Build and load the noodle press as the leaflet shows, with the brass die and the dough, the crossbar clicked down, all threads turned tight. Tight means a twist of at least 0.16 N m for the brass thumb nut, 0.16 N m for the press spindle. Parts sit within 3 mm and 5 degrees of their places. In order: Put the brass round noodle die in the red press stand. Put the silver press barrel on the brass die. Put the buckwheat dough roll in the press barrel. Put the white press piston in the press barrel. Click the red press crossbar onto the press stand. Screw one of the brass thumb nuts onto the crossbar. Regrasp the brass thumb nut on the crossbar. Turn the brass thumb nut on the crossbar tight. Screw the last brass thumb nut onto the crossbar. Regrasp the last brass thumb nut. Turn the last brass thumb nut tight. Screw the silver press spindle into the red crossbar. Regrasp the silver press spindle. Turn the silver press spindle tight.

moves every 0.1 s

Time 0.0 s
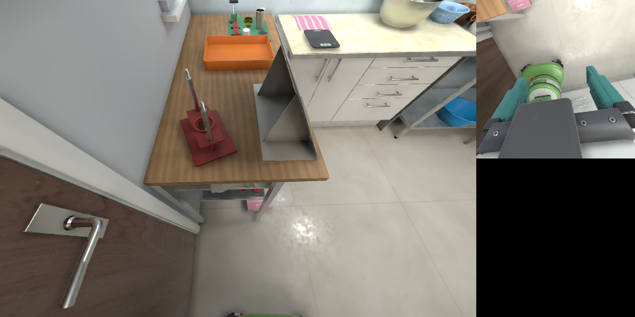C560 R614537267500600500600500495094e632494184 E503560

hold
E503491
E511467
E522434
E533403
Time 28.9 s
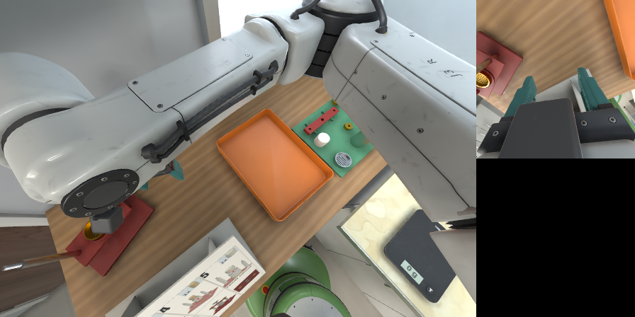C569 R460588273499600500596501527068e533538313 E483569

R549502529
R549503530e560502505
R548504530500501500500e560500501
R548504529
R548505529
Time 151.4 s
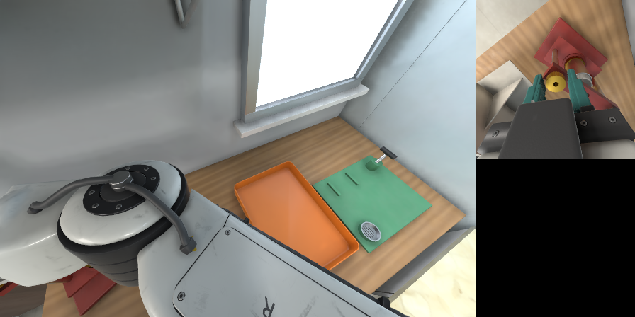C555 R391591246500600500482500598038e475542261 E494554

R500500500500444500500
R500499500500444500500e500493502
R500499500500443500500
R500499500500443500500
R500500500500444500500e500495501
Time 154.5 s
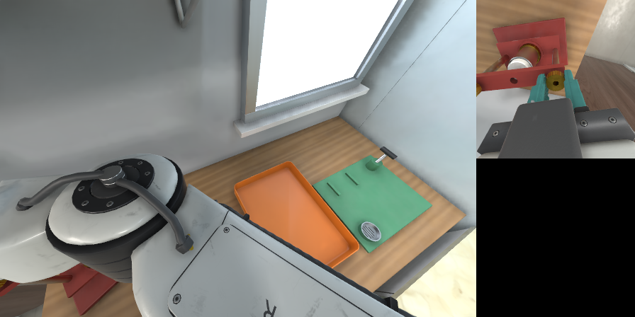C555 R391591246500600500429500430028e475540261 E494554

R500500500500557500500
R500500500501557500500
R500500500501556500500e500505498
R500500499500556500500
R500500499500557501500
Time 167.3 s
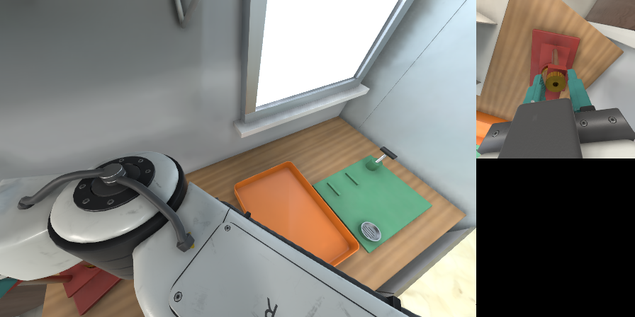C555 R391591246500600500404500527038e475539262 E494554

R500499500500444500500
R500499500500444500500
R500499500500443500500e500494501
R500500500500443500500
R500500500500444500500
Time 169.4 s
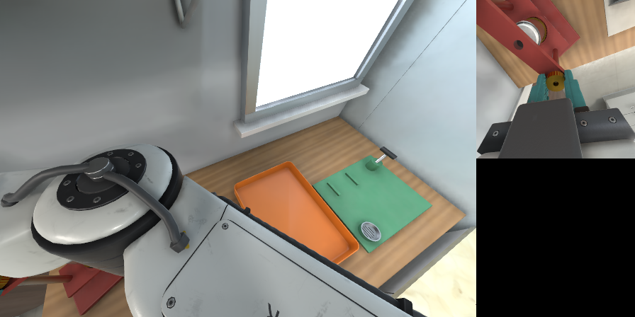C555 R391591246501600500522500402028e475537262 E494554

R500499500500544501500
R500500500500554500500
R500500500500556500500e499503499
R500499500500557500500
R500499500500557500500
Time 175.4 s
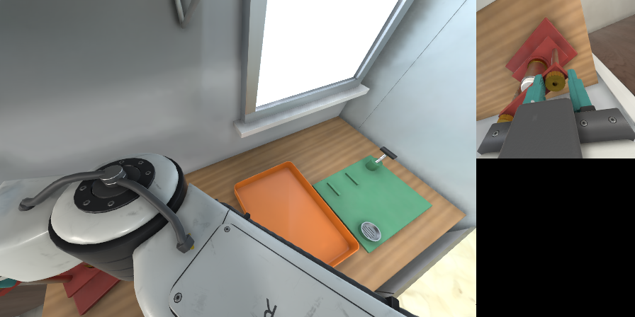C555 R391592246500600500406500466038e475540262 E494554

R501500500500443500500
R500500499500443500500
R500499500500444500500e499494501
R500499500500444500500
R500499500500444500500
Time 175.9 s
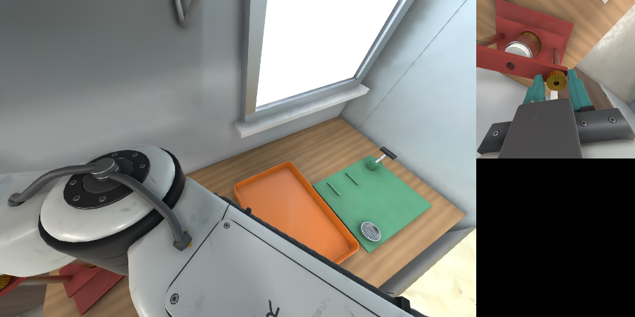C555 R391592246500600500482500402038e475538262 E494554

R500500499500447500500e500495501
R500500500500466500500
hold
hold
hold
R501499499500500500481
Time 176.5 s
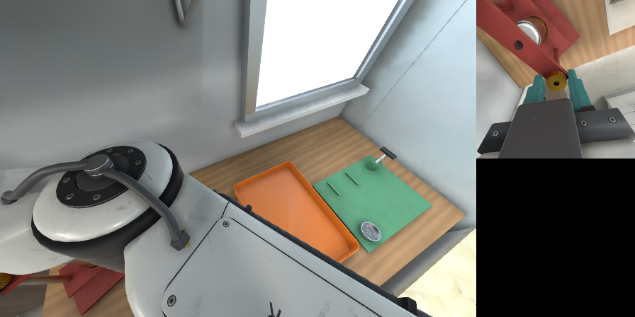C555 R391592246500600500522500402038e475536263 E494554

hold
R500500500
hold
hold
hold
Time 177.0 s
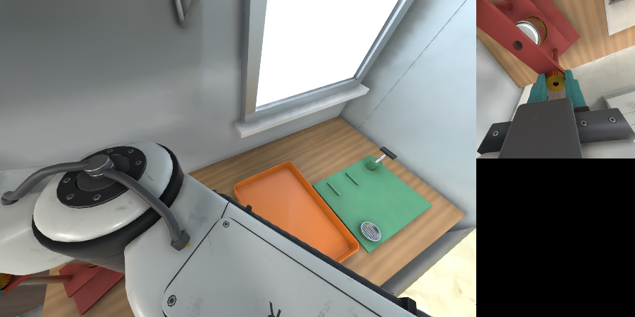C555 R391592246500600500522500402029e475536263 E494554

hold
hold
R500499500500512500500
R500499500500534500500
R500499500500549500500e499502499
R500499500500554500500
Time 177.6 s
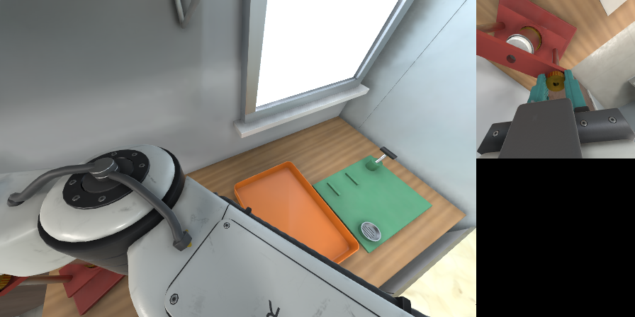C555 R391592246500600500480500402028e475537262 E494554

R500499500500554500500
R500499500500554500500e500504499
R500499500500555500500
R500499500500555500500
R500499500500555500500e500503499
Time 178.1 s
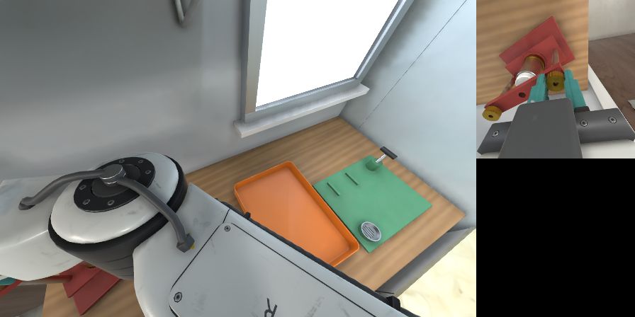C555 R391592246500600500406500465028e475540262 E494554

R500499500500555500500
R500499500500554500500
R500499500500554500500e500503499
R499499500500555500500
R499499500500555500500
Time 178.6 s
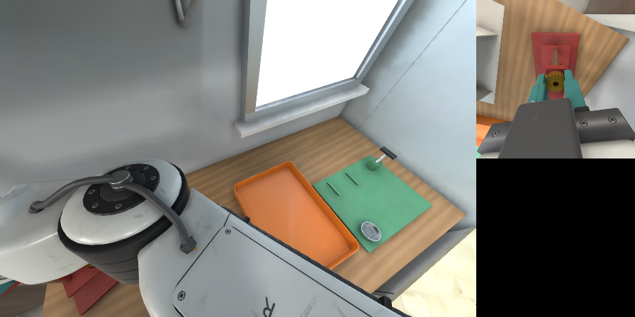C555 R391592246500600500420500560028e475542261 E494554

R499499500500555500500
R499499500500555500500e500506497
R499499500500555500500
R499499500501554500500
R499499500501554501500e500507497
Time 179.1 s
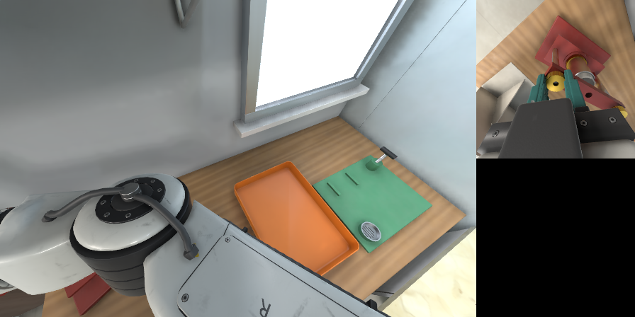C555 R391592246501600500509500600028e475546259 E494554

R499499500500555501500
R499499500500555501500
R499499500500555500500e499505496
R500499500500543500500
R500499500500521500500
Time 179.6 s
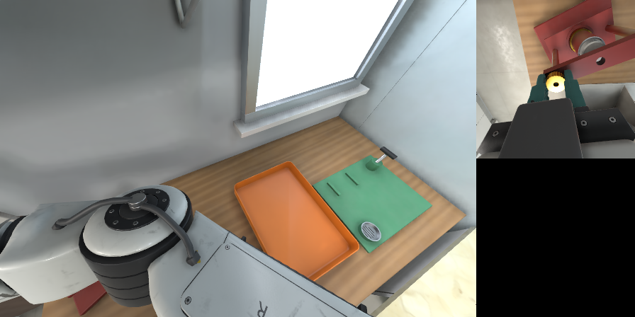C555 R391592246500600500586500552028e475550257 E494554

R500499500500506500500
hold
hold
R500499500500501500514
hold
hold
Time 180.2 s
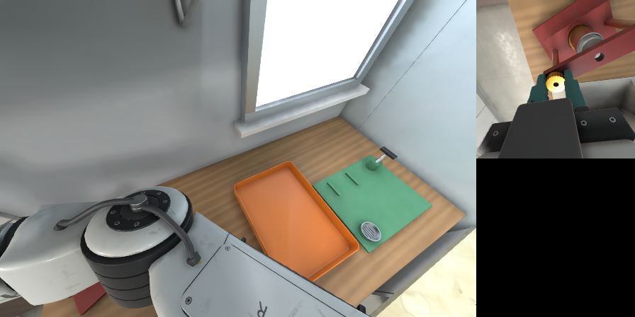C555 R391592246500600500588500547032e474550257 E494554

hold
hold
hold
R501494499
R501484500
R501481500e498486504
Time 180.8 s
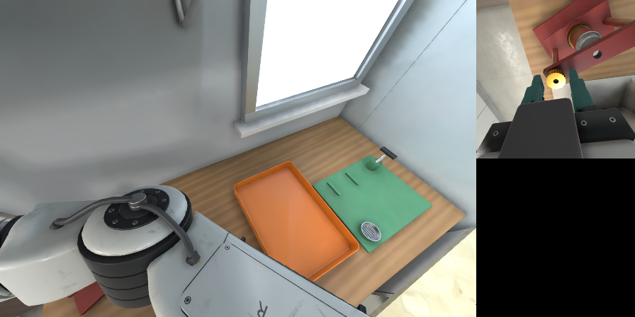C555 R391589246500600500588500547042e474548257 E494554

R500489500e501489504
hold
hold
hold
R511494506e510496515
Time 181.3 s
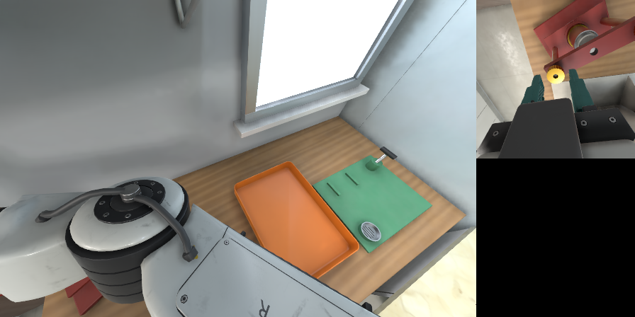C555 R391586246500600500588500547042e474546258 E494554

R524491512e521489532
R537495519e534489544
R545503522500500500500e544487549
R551509525e547492546
R552511525e547502538
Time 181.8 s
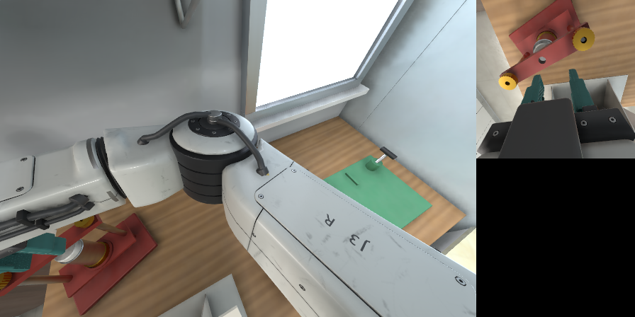C555 R413586258499600501588500547042e492540280 E494554

R551512523e548502533
R551512522e549497530
R551512523e551500526
R551513523e552508521
R551513522e553511517
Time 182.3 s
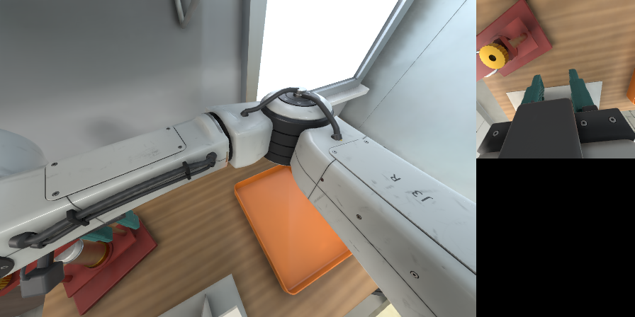C555 R440593270499600500588500547042e519542295 E494554

R551512522e552510513
R551511522e554508510
R551511522
R551511521500501499500
R550510522
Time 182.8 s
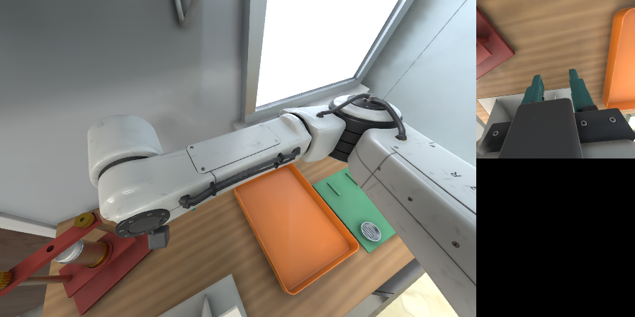C555 R467599282500600500589500546042e548548299 E494554

R551510521e554505496
R551509521e555503493
R551508521e555501490
R551508520e555502486
R552507520e552501483
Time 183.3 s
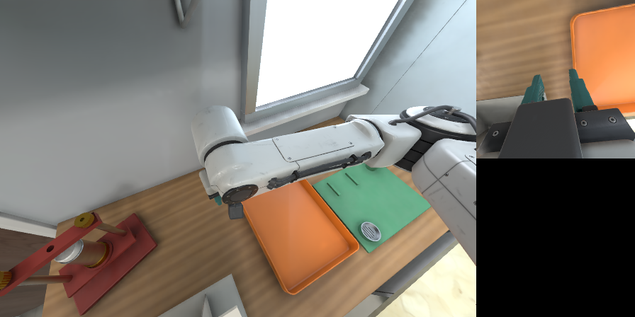C555 R495604293500600500589500546042e578550294 E494554

R552507520e550500480
R552507521e548498478
R552506520500501500500e544496476
R552505520
R552504520
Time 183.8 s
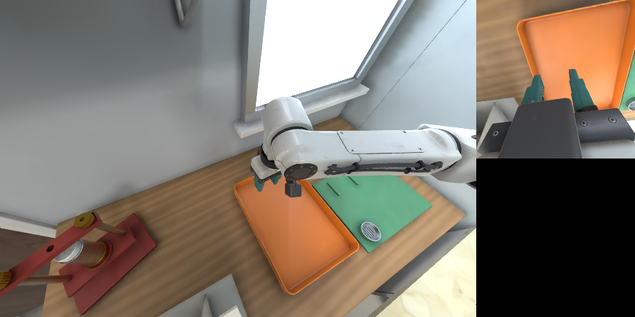C555 R523607304500600500589500545042e604549282 E494554

R552504519
R553503519
R553503519e529492473
R553502519e526490474
R553501518e523494474
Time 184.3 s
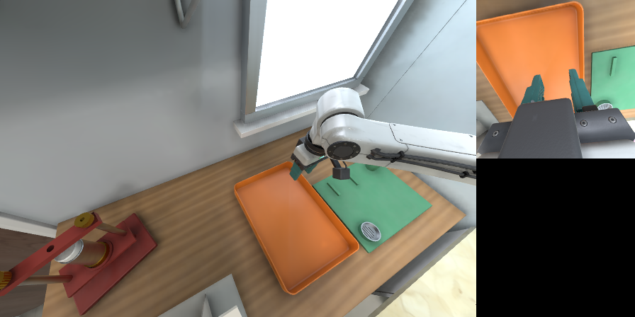C555 R551609314500600500589500545042e621546267 E494554

R553500518e519503474
R552500518e516501477
R553500518
R553499517500501499500
R553498517
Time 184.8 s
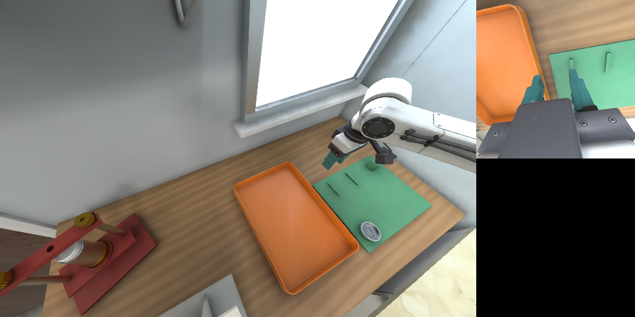C555 R579609323500600500589500545042e629545255 E494554

R553497517e509492487
R554496516e508490489
R554495516e506490492
R553495516e504492494
R553495516e502494497
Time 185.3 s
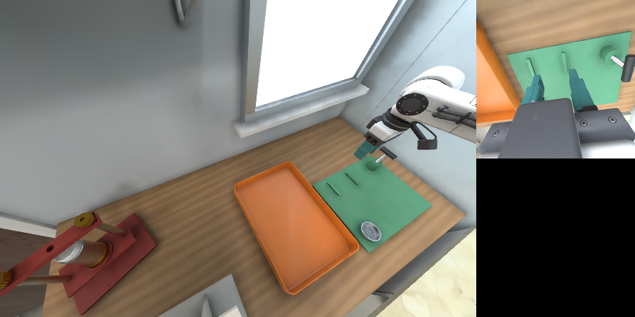C555 R608607332500600500590500545042e633541250 E494554

R554495515e500495501
R554495514e499494503
R553496514e497494506
R547500512501501500500e495499511
R540504510e494502511
